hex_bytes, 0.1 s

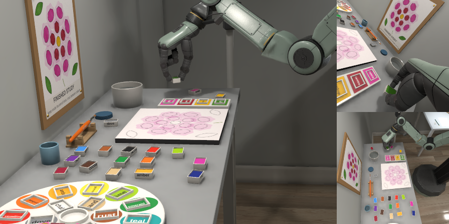R 2 352 1545, -4 100 -1, -97 -5 -24, 8, tips 20 37 148, 21 75 150, 8 54 76, -13 51 68. Camera 425, -2 29 96, 100 5 0

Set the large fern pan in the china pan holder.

8D57697EC8197FF88CFFF800800800800800800800800800800800800
